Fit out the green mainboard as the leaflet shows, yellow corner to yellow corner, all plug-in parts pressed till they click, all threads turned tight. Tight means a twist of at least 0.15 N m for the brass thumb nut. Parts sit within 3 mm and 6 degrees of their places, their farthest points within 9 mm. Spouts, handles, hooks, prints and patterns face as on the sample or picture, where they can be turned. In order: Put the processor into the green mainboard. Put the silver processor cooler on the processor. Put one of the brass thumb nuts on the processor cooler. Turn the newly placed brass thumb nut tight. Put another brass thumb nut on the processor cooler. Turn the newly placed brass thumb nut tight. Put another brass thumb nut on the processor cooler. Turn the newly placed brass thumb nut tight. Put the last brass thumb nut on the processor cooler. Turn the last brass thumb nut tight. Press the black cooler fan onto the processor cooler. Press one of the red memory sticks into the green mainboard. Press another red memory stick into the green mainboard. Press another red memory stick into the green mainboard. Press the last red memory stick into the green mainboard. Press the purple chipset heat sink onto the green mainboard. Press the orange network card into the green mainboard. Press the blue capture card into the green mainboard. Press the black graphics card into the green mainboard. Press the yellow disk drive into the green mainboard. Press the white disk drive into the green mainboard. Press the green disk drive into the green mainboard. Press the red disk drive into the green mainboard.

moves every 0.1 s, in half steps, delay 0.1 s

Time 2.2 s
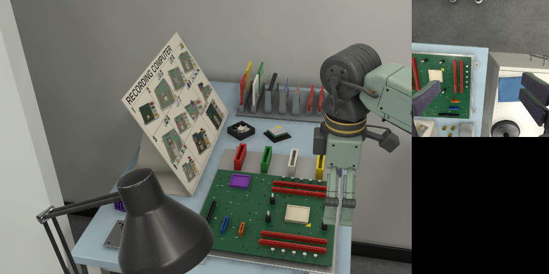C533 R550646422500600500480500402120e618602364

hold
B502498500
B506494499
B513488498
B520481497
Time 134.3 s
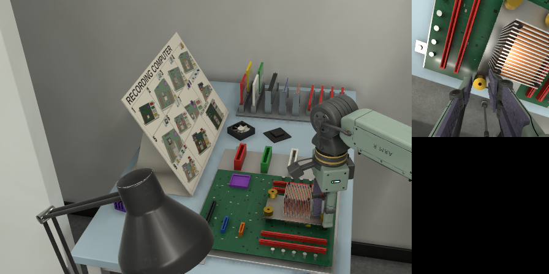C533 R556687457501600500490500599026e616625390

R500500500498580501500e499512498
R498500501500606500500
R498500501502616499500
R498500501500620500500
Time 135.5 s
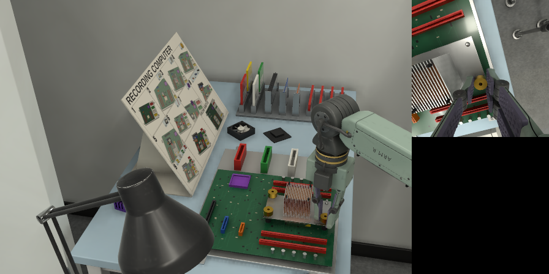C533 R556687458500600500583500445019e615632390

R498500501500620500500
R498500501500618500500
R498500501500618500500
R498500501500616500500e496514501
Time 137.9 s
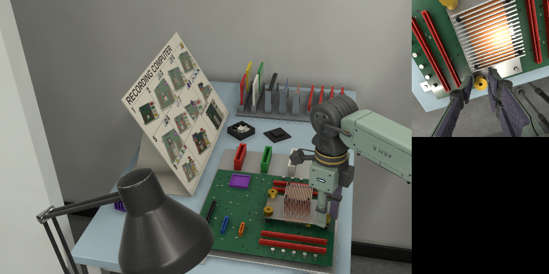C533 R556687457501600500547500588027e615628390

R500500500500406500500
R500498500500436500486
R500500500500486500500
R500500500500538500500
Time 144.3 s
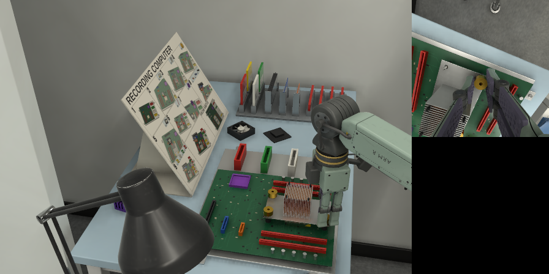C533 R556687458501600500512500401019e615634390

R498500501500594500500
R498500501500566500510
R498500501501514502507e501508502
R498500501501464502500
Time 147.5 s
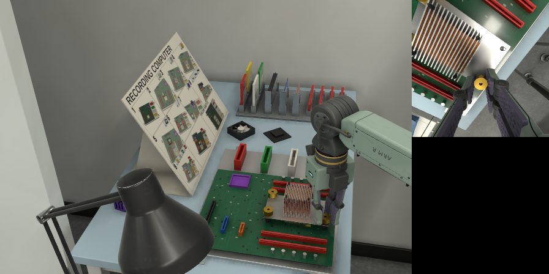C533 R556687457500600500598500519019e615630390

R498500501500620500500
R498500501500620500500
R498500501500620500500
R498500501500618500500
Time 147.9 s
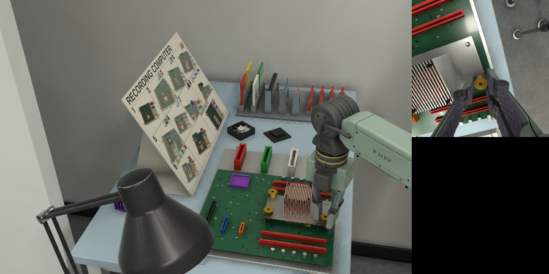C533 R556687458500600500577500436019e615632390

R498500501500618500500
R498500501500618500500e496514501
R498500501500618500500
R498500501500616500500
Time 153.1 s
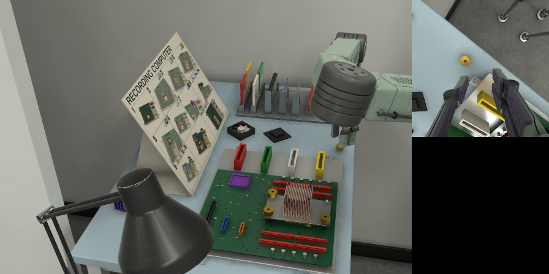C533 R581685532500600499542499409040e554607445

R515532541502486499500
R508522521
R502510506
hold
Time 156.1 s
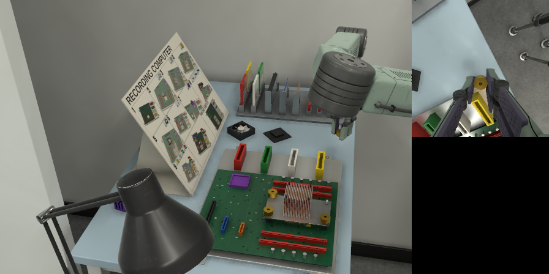C533 R580681533500600500572500430019e555604446

R478482436497414499500
R478486436498414501500e546498429
R478492436498412501500e545516426
R480496435500414500500e553506431
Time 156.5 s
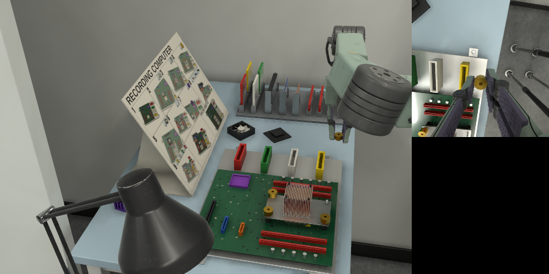C533 R575675518500600500600500494019e565603428

R480498435500416500500e562488438
R478500436498412501500
R479504437497416499500
R478506436499414498500e557516447
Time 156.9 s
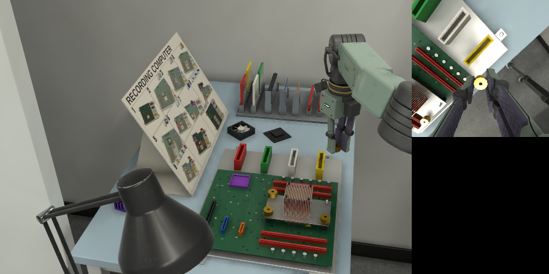C533 R571674504500600500583500555019e578602414

R478506436500414500500e557528447
R478508436498414501500e560506456
R481510437498416501500e563488468
R481512437498416501500
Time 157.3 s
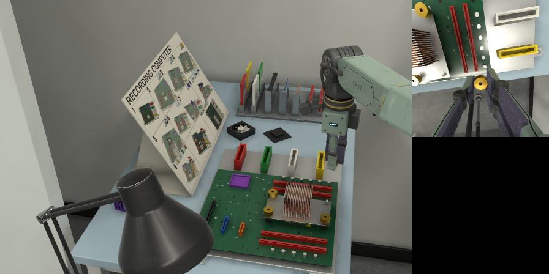C533 R566676490501600500533499594019e591605404

R479514437498416501500
R480514441498422501500
R485514454500440500500e535514480
R491514469500458500500e518536480
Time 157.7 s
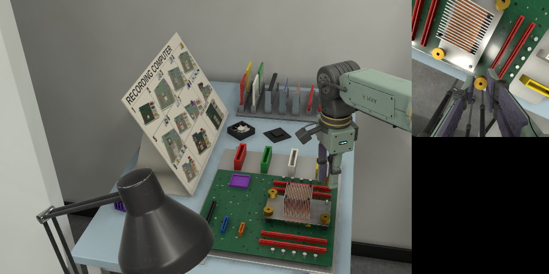C533 R561679477501600500473501596019e604602399

R494516483498476501500e503534486
R498518494e497520493
R500514500e495508498
hold
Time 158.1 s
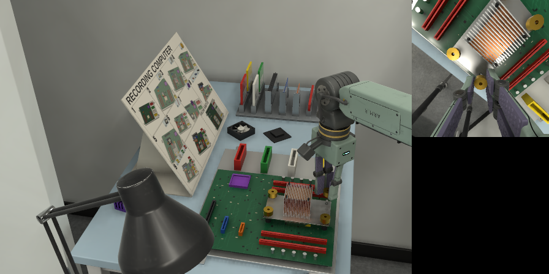C533 R560682473501600499454501589019e606608396

hold
hold
R498506501
R498514501
R498518501
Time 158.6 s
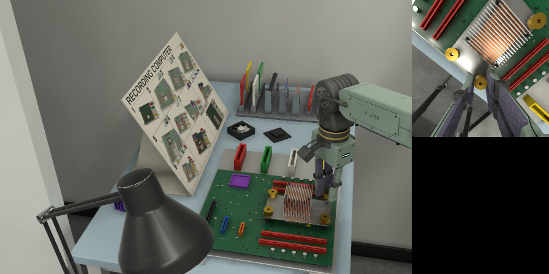C533 R560683473501600499454501589019e605608396

R500516500503504501500
R498508501503524501500
R498502501501550502500
R498500501500580500500
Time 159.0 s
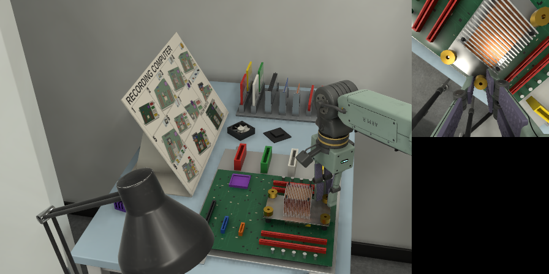C533 R560686473501600500461500592019e605610396

R498500501500604500500
R498500501500614500500
R498500501500620500500
R498500501500618500500
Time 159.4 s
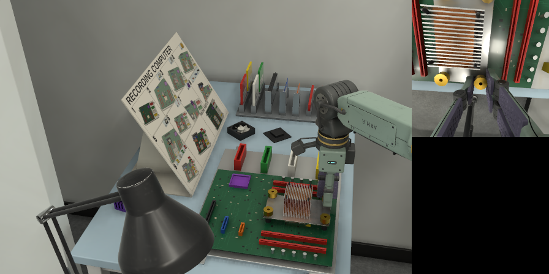C533 R560686473501600500530500596019e604614395

R498500501500618500500
R499500503500618500500e495526498
R499500503500620500500
R499500503500618500500
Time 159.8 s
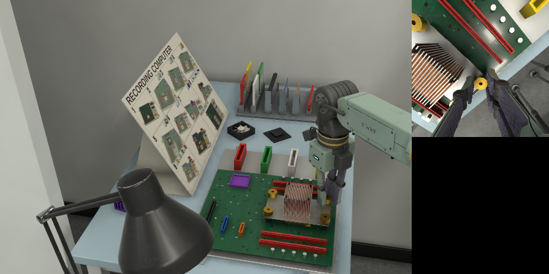C533 R560686473500600499592500540019e604619394

R499500503500618500500
R500500500500618500500
R500500500500616500500
R500500500500618500500e497524499
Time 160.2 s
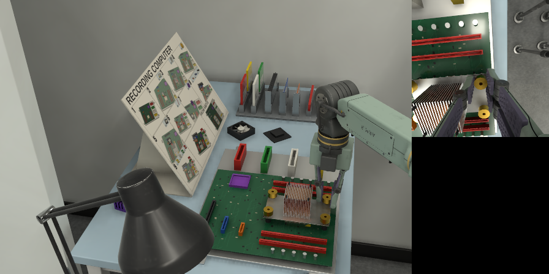C533 R560686473500600500589500455019e603623394

R500500500500616500500
R500500500500620500500
R500500500499616498500
R500500500500594500500
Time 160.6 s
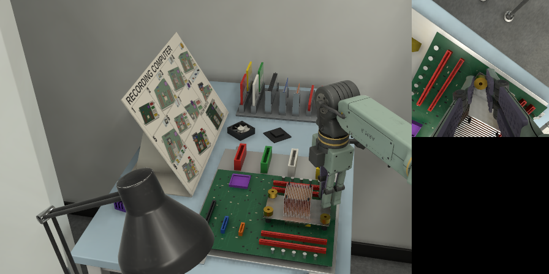C533 R560687473500600500524500403019e603627393

R500500500500568500500
R500500500500538500500
hold
hold
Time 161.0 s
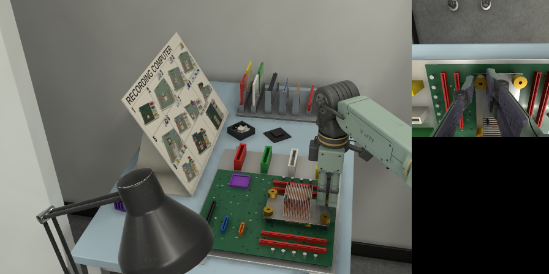C533 R560687473501600500472500404019e603629393

hold
R500500500500476500510
R500498500500448500508
R500498500500416500500
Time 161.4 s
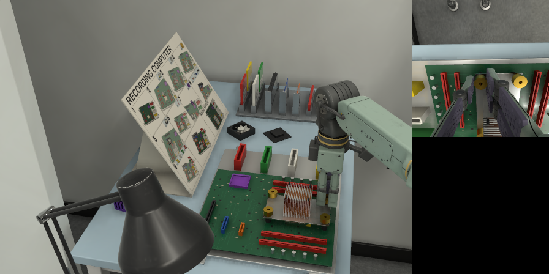C533 R560687473500600500477500403020e603628393

R498500501500396500500e498490501
R498500501500386500500
R500500500500382500500
R502500499500382500500
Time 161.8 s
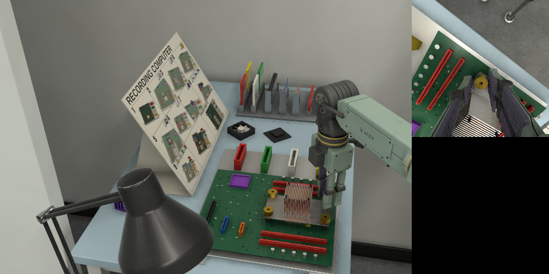C533 R560686473500600500546500411027e603626394

R500500500500384500500
R500500500500380500500
R500500500500382500500
R499500498500384500500e503486501
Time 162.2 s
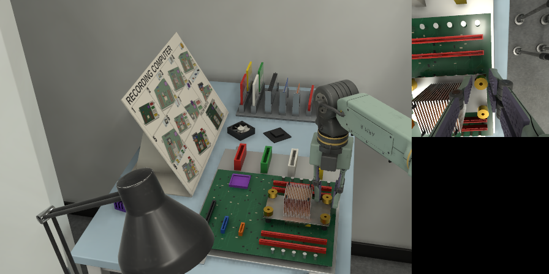C533 R560686473501600500598499479027e603621394

R499500498500384500500
R500500500500382500500
R500500500501384502500
R500500500501384502500
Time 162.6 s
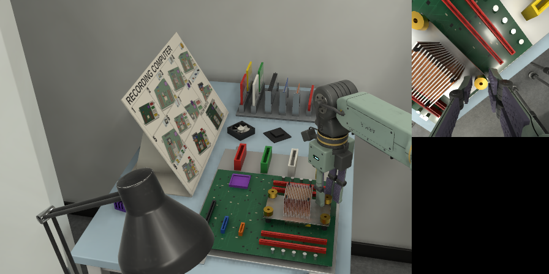C533 R560686473501600500579500561027e604617394

R502500499500382500500
R502500499500384500500
R500500500500388500500e501482504
R500500500500406500500
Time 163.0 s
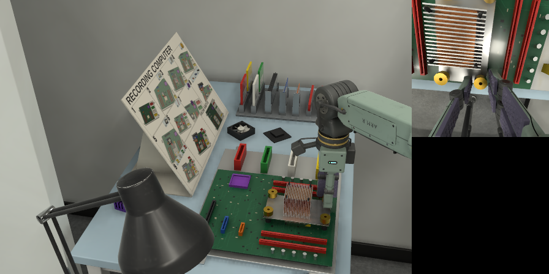C533 R560686473500600500506500600027e604612395

R500500500500438500486
R501500502500488500500
R501500502500536500500
R500500500500580500500
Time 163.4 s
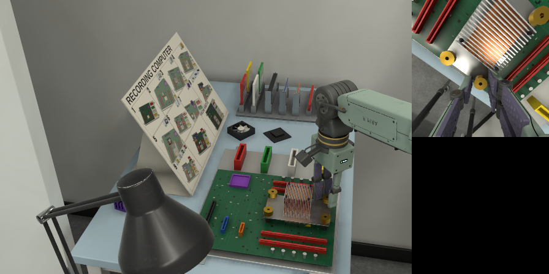C533 R560686473500600500461501592024e605609396

R498500501502606499500
R498500501502618499500
R498500501500618500493e496530495
R499500503500618500504
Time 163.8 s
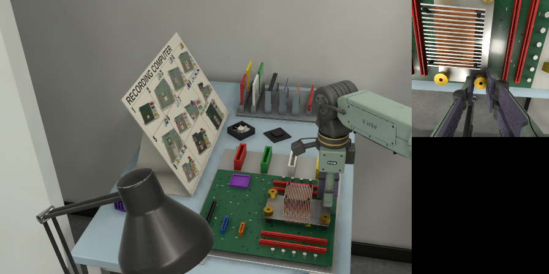C533 R560686472501600500529500596020e604613395

R499500503502618499500
R499500503502620499500
R499500503502618499500
R499500503502618499500
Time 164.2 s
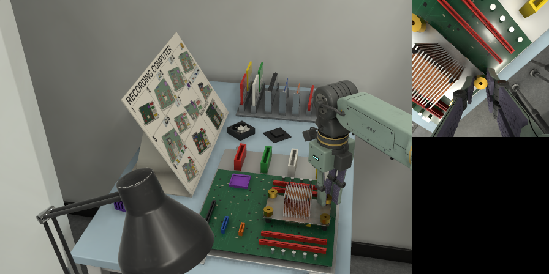C533 R560687473501600499592500539019e604619394

R499500503502620499500
R501498502500620500500
R501498502500618500500
R501498502500618500500
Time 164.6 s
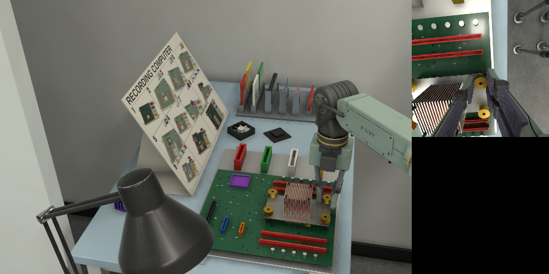C533 R560687473500600499589499455019e603622394

R501498502502620499500e497526499
R501498502502620499500
R501498502500612500500
R500498500500594500500
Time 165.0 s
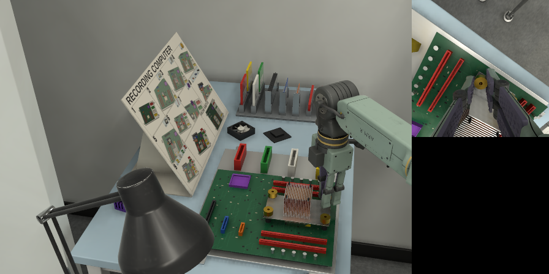C533 R560687473500600500523500403019e603627393

R500498500500564500510
R500498500500512500507
R500500500500462500500
R500500500500420500500
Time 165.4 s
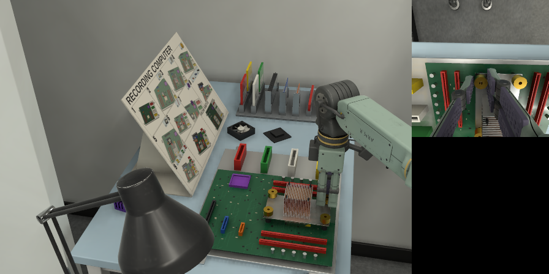C533 R560686473500600500478500402025e603628394

R500500500500394500500
R500500500500386500500
R500500500500382500500e502488499
R499500498500384500500
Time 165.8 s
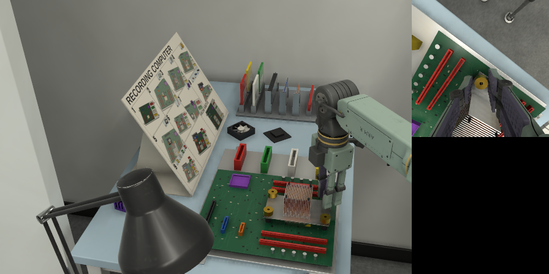C533 R560686473500600500547500412027e603625394

R499500498500382500500
R500500500500384500500
R500500500500380500500
R500500500501384502500
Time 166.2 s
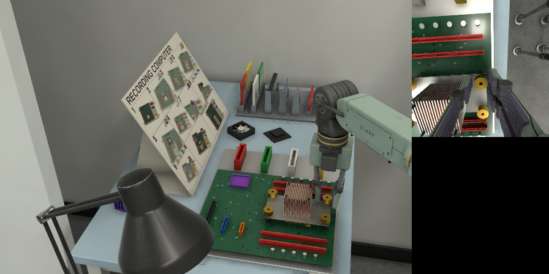C533 R560686473501600499598499479027e603622394

R500500500501382502500e504486500
R500500500500382500500
R500500500500384500500
R500500500500382500500
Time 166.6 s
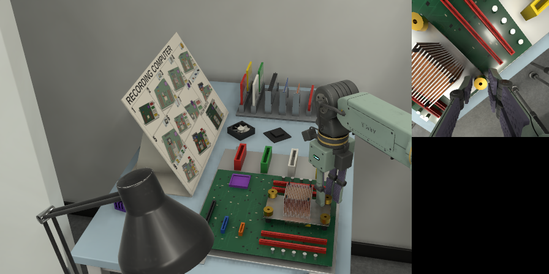C533 R560686473500600500580500560027e604618394

R502500499500380500500
R500500500500384500500
R500500500500386500500
R500500500501406502500e505484502
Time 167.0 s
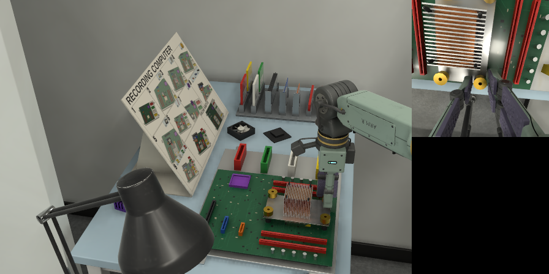C533 R560687473501600499505501600027e604612395

R502500499500436500486
R500500500500486500500
R500500500500538500500
R498500501500580500500
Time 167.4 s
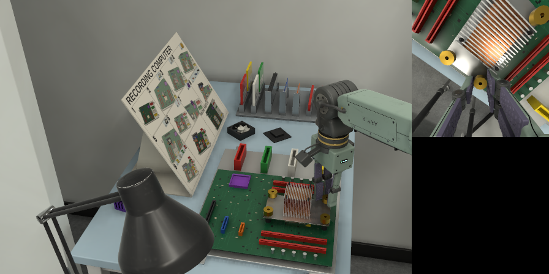C533 R560686473501600499461501592020e604610396

R498500501500606500500
R498500501502616499500
R498500501502620499504e499532492
R498500501500620500500
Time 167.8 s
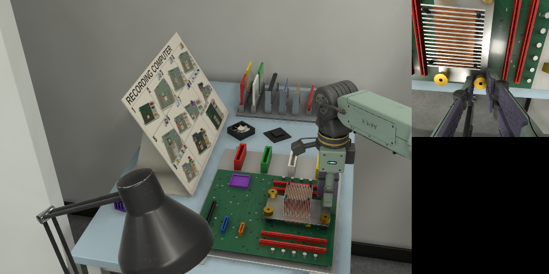C533 R560687473501600499518501598019e604614395

R498500501500616500500
R499500503500616500500
R499500503500616500500
R501500502502618499500
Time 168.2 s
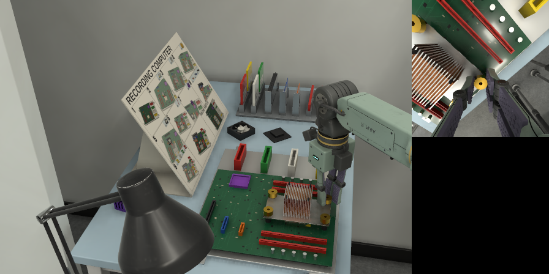C533 R560687473501600499587500549019e603619394

R500500500502620499500e499526496
R500500500500618500500
R501500502500618500500
R501500502500618500500
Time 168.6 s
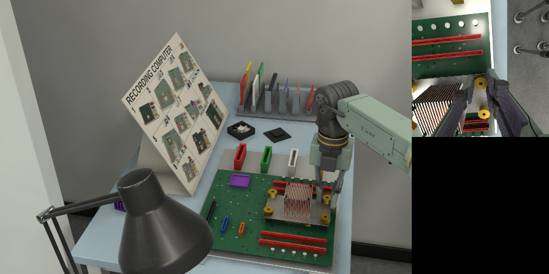C533 R560687473500600500589500455019e603623394

R500500500500616500500
R500500500500618500500e496520500
R500500500500612500500
R500500500500592500500
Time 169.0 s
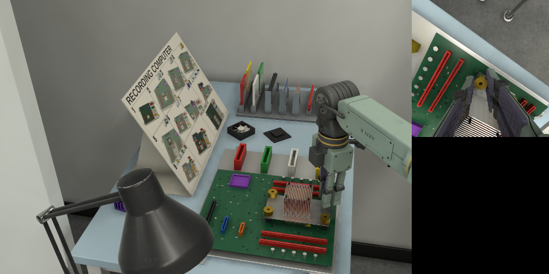C533 R560687473500600500522500402019e603627393

R500500500500570500500
R500500500500538500500
hold
hold
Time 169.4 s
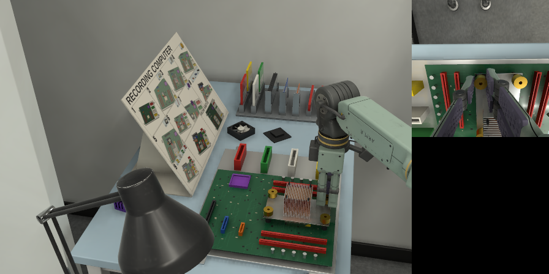C533 R560687473500600500472500404019e603629393

R498500501500476500510
R498500501500448500508
R500500500500416500500
R500500500500394500500
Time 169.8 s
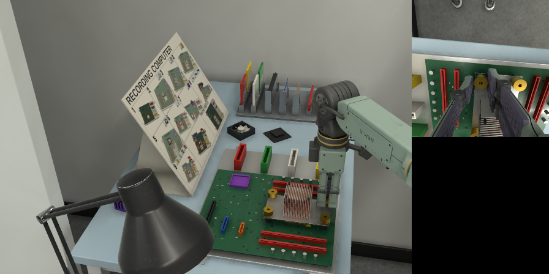C533 R560687473500600500488500401027e603628393

R500500500500384500500
R500500500500380500500e500490500
R500500500500380500500
R500500500500384500500
